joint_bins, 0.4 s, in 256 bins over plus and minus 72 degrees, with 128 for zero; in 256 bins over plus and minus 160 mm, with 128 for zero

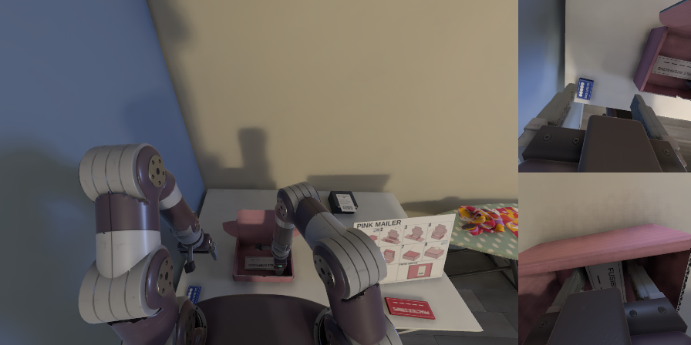R joints -23 38 49 92 53 -1 60, 334 -78 797, 1 -1 -100, -100 0 -1, 70. L joints 7 17 17 138 0 7 -7, 294 219 971, 0 0 -100, 0 -100 0, 94. Torso joints 771. Base. Camera 25 2 1652, 73 1 -69, 2 -100 0

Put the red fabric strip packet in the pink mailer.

129 128 129 127 128 128 128 191 128 128 128 128 128 128 128 254 128 128 128 128
